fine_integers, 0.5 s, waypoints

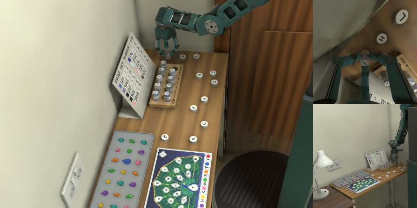R 575 -131 44, 0 0 -100, -58 81 0, 23, tips 0 -20 153, 18 10 153, -17 10 154. Base. Camera -205 1067 1258, 40 -55 -74, -86 -51 -9
57490,-13086,4373,-9628,29880,-22,2320,0,-2017,15309,1754,1013,15339,-1669,964,15358,0,0,0

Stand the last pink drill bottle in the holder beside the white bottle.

56729,-12304,7833,-9903,29796,-28,589,0,-924,14782,335,202,14488,-237,145,14517,0,0,0
